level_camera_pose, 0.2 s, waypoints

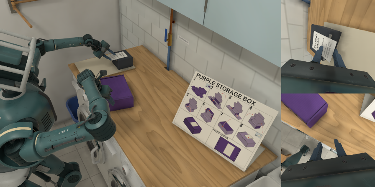R -158 811 976, 34 89 29, 92 -25 -32, 40. L -195 884 1553, 62 72 32, -64 70 -33, 34. Base. Camera 980, 0 61 79, 100 0 0
R461703494534589529592475468040 L451721638562572532436570467034 B500500500

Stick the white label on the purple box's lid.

R460703494535589530591475468040 L452720639562572531437570467023
